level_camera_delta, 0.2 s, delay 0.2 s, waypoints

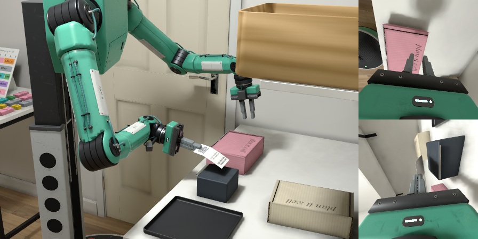R 67 603 1379, 89 18 -42, -16 98 8, 0. L 283 574 1638, 19 98 -9, 87 -21 -45, 24. Base. Camera 749, 0 34 94, 100 -1 0

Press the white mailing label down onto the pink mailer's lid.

R538493568499500498502 L500500501500500501500 B500500500
